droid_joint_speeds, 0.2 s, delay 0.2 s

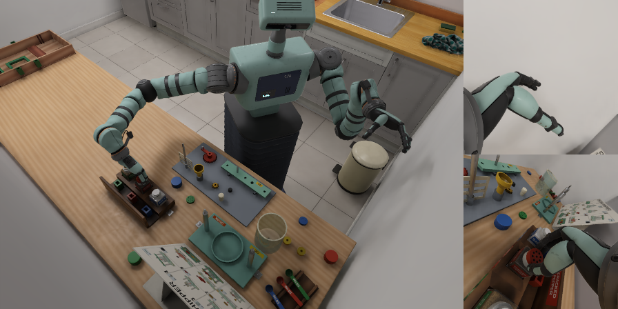R joints -36 67 47 87 -99 92 91, 244 -620 981, 0 1 -100, 86 52 0, 31, tips 12 16 105, 18 60 106, 3 59 105. L joints 65 7 -4 110 28 -96 125, 589 59 1339, 68 -72 -13, -74 -67 -11, 81, tips 13 10 103, 18 -89 104, 3 -89 105. Torso joints 284. Base. Camera 930 -497 1896, -59 21 -78, 31 95 2

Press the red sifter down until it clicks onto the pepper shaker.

[-0.01, 0.02, 0.03, -0.01, 0.01, 0.02, 0.00, 0.48, 0.005, -0.011, 0.000, 0.000, 0.018, 0.000, 0.000, 0.023, 0.000, 0.00, 0.00, 0.00, -0.01, 0.00, 0.01, 0.00, 0.00, 0.000, 0.000, 0.000, 0.000, 0.000, 0.000, 0.000, 0.000, 0.000, 0.000, 0.000, 0.000, 0.00]
